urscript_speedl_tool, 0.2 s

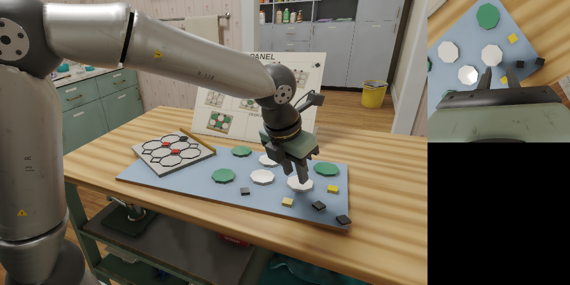R 158 338 495, 29 94 19, 55 0 -84, 32. Camera 411, -3 45 89, 100 7 0

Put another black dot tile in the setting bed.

speedl(in_tool([0.020, 0.185, 0.041, -0.10, 0.00, 0.36]), a=5)
rq_move(181)
